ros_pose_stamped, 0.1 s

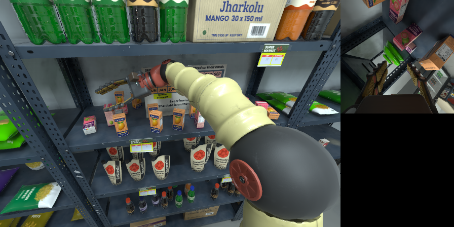R 591 342 155, 10 92 -38, -61 -25 -75, 63. Base. Head -10 32. Camera 64 177 401, 83 -15 -53, -17 -98 0
pose: {position: {x: 0.5914, y: 0.3425, z: 0.1548}, orientation: {x: -0.778, y: 0.295, z: 0.140, w: 0.537}}
gripper: {position: 0.0634}
base: {forward: 0.0000, left: 0.0000, turn_left: 0.000}
head: {pan: -0.174, tilt: 0.559}

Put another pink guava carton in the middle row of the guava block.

pose: {position: {x: 0.6011, y: 0.3341, z: 0.1519}, orientation: {x: -0.754, y: 0.358, z: 0.182, w: 0.520}}
base: {forward: -0.0001, left: 0.0003, turn_left: 0.000}
head: {pan: -0.176, tilt: 0.561}
